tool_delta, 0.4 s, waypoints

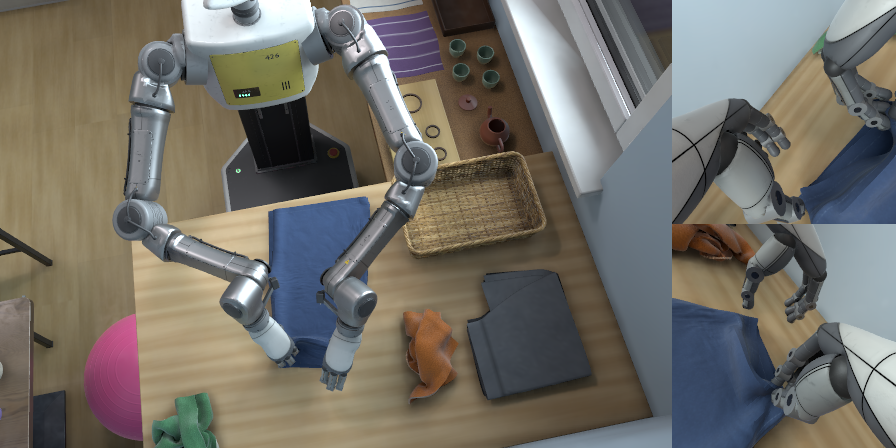R -183 1487 272, 0 100 0, 63 0 -78, 0, tips 18 48 132, 26 62 136, 6 59 135, -11 55 131. L -57 1476 227, -3 99 -10, 32 10 94, 59, tips 12 -13 134, 25 -89 135, 6 -89 135, -11 -89 131. Base. Camera 1534, -3 92 38, 100 4 0

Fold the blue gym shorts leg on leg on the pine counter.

R495514515500500499500t500507497i498491496m500498498r500503500 L500500500500500500499t500499500i500500500m500500500r500500500 B500500500
